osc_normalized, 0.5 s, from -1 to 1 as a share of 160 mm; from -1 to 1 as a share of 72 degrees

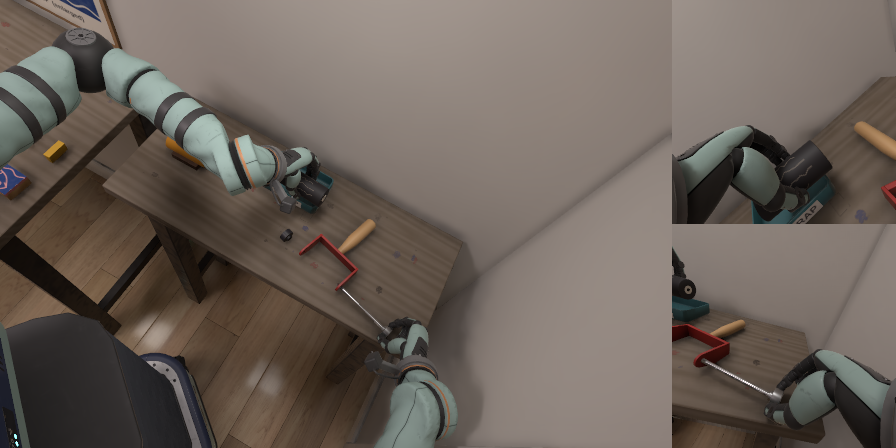R 617 -95 846, -16 47 -87, 94 33 1, 10, tips 13 23 104, 13 54 105, 6 38 53. L 587 210 904, 23 -12 -97, -85 -50 -14, 35, tips 13 -12 105, 17 -60 105, 4 -60 105. Base. Camera 348 -158 1616, 32 34 -89, 89 -44 15

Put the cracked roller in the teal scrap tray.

[0.000, 0.000, 0.000, 0.000, 0.000, 0.000, 1.00, 0.000, 0.000, 0.000, 0.000, 0.000, 0.000, 0.000, 0.000, 0.000, 0.042, 0.262, -0.052, -0.010, 0.019, 0.039, 0.49, 0.000, 0.000, 0.000, 0.000, 0.000, 0.000, 0.000, 0.000, 0.000, 0.000, 0.000, 0.000]
